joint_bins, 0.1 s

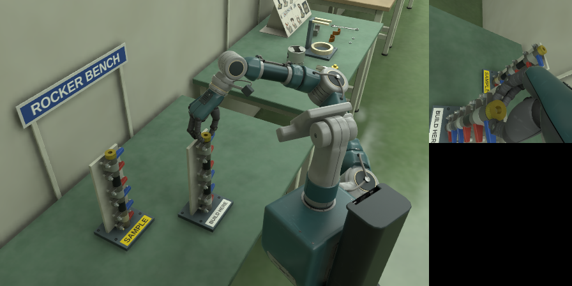R joints 114 31 -82 94 125 -73 -20, 454 50 1077, 0 -1 -100, 3 100 -1, 24, tips 13 26 124, 24 65 125, 6 65 124, -10 40 59, -21 39 54. Torso joints 543. Base. Camera -357 583 1825, 64 -45 -63, -57 -82 0

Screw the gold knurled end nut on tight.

142 129 116 140 110 136 177 23 128 128 128 128 128 128 128 128 128 128 128 128 128 128 128 128 128 128 128
